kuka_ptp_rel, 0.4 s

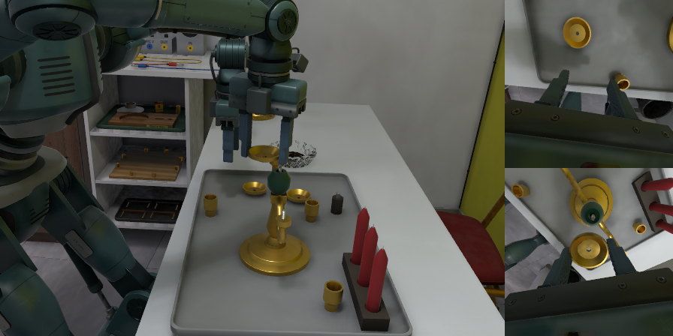R joints 117 16 -114 80 -61 80 -28, 506 -62 224, 0 0 -100, 99 -12 0, 54. L joints 110 44 -116 122 -84 73 82, 376 161 122, 0 0 -100, 14 -99 0, 60. Torso joints 328. Base. Camera 679 -756 519, -24 88 -41, 96 28 4

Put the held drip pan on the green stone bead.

R: PTP_REL {A1 -1.22, A2 -2.68, A3 0.46, A4 -5.13, A5 0.24, A6 1.19, A7 -1.88}
R: GRIP(48.5)
